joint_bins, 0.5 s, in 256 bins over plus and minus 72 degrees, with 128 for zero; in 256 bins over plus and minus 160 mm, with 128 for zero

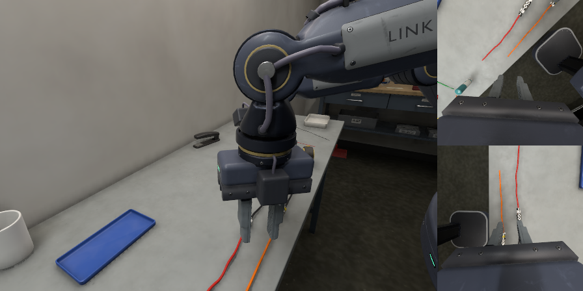R joints -41 66 -13 46 13 72 -64, 536 195 974, -4 32 -95, 99 10 0, 30. L joints -9 21 -30 80 -9 75 113, 470 380 1032, 0 0 -100, -77 -64 0, 30. Torso joints 484. Camera 380 627 1275, 49 -78 -40, -85 -53 -2

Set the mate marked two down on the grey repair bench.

done
